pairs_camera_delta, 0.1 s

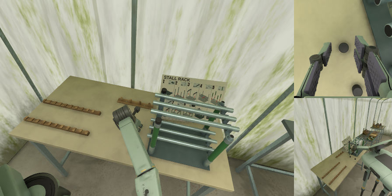R -65 164 828, 15 37 92, 87 40 -30, 43. Base. Camera 781, 9 -71 -70

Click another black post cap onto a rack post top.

position x=+2 y=+3 z=+5 rotation rx=+0.2 ry=+0.1 rz=-0.1 | base forward=+0 left=+0 turn_left=+0.0
